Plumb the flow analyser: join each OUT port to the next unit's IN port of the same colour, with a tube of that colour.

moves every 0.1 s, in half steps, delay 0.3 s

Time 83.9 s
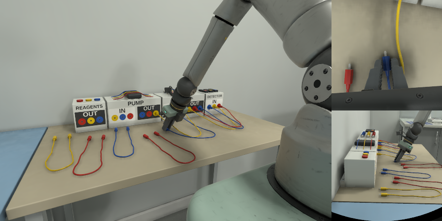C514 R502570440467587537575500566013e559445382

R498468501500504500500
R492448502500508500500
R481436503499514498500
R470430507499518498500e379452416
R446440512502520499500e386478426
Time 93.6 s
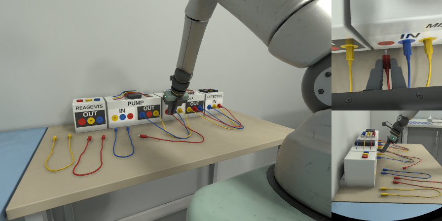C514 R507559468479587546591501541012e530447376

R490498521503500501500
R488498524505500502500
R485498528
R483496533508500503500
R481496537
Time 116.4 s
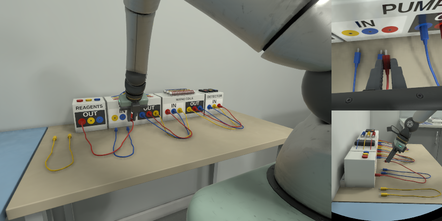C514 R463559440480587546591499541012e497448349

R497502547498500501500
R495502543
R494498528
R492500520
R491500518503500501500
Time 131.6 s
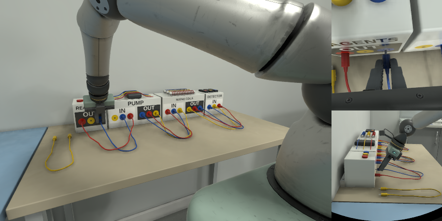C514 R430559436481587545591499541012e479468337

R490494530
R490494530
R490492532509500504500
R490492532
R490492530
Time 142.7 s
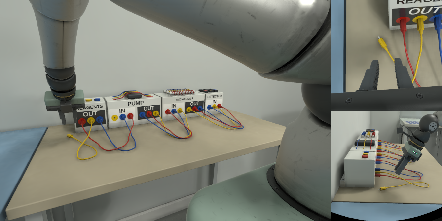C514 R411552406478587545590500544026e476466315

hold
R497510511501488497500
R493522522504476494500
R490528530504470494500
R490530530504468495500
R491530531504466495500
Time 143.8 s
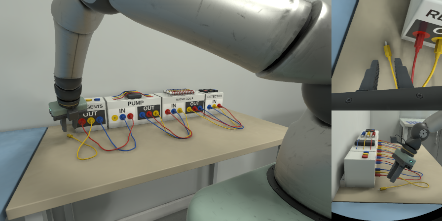C514 R407562415468586539567491574026e477470333

hold
R499502503
hold
hold
R500500500500500500474
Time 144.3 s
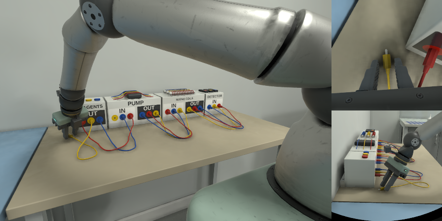C514 R405570419466586537559489580026e477475338

hold
hold
hold
R500496500
R501480502
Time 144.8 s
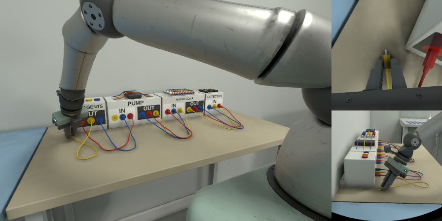C514 R405570419466586537559489580012e477475338

R500458500
R502438499498506501500
R505430502496512502500
R527440509497518504500
R552458514497520504500
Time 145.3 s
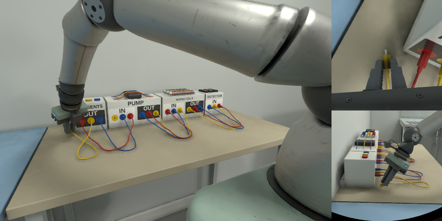C514 R405561419466586538561490579012e478470336

R571476520497522504500
R577490524496522502500
R577498524496522502500e514472497
R579500523497524504500e514474497
R576504522497524504500e516476505
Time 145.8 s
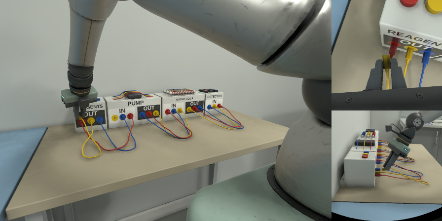C514 R417551423470586541574494567012e482461333

R577510524497522504500e516482510
R573520524497522504500
R567528522497520504500
R545532518499514503500
R523530511498508501500
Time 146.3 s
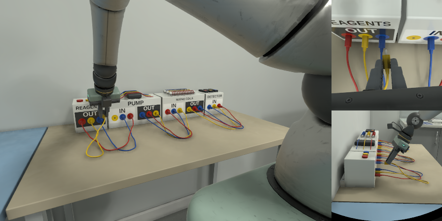C514 R441553430477587545588499547012e487453335

R507518505
hold
hold
R499500498
hold
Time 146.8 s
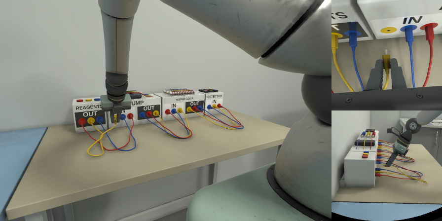C514 R447559433479587545591500541012e488454339

hold
R499500498
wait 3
R499500525
R499500546
R495500543
R491500527
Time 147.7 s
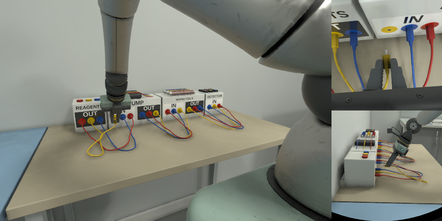C514 R447559435479587545591500541012e487455340

R492498520503500501500
R494498519
R494498519503500501500
R494496523505500502500
R491496527
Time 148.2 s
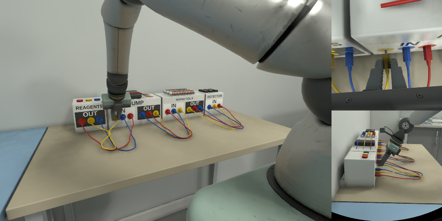C514 R445559442479587545591500541012e487460345

R490494532508500503500
R487494536
R486494539
R488494538
R492494529
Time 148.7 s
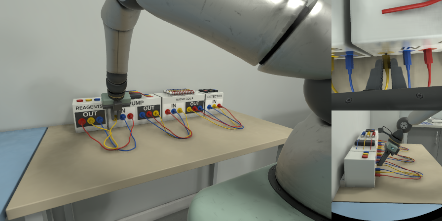C514 R445559443480588544591500542013e486462346

R496496518509500504500
R499498507506500504500
R501500502504502503500
R503500496502502499500
R503500496
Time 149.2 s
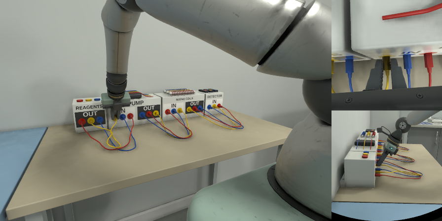C514 R444559445479587545591500542012e487461347

R503500496500500500500
hold
hold
R500500500500500500500
hold
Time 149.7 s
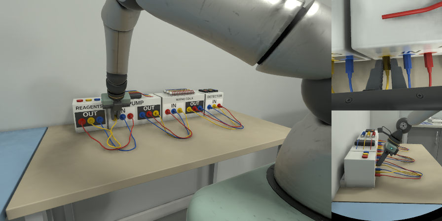C514 R444559445479586546591500541012e487461346

hold
hold
R499500498500500500514
hold
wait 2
R502498499
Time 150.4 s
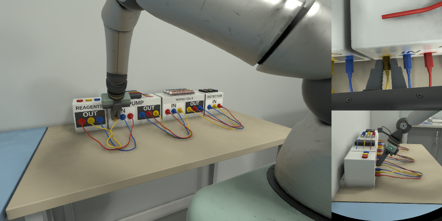C514 R444559444479586546591500541026e487461346

R506484490
R511466478497500499500
R518446464
R522436451500500500500
R525436438
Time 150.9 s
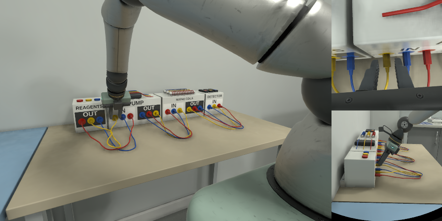C514 R446555442479587545591500541026e488457344

R531444433
R532452427
R533458425
R526470437
R520480456e516478456
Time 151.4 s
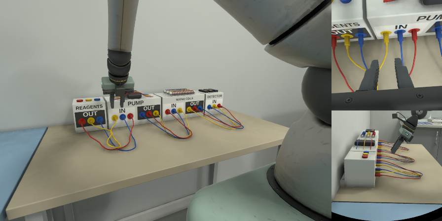C514 R452540427479587545591500542026e494443332

R511490477e504490473
Re500498491
hold
hold
hold
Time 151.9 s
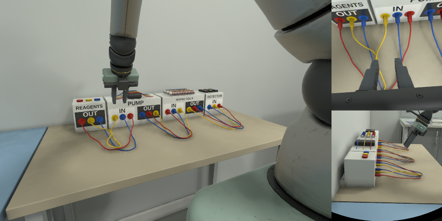C514 R458534414479587545591500542026e501433319

hold
hold
R501500502
hold
hold
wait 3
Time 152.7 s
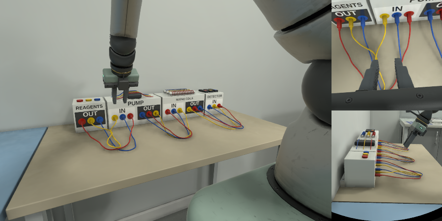C514 R458534415479587545591500541026e501433319

hold
hold
hold
hold
hold
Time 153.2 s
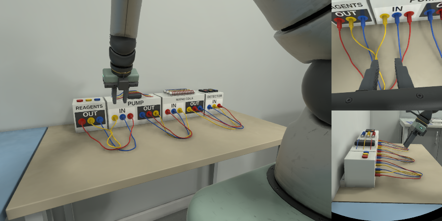C514 R458534415479587545591500541026e501433319

hold
hold
hold
hold
hold
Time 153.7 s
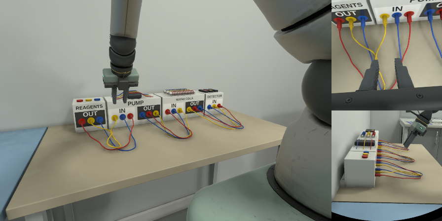C514 R458534415479587545591500541026e501433319

done
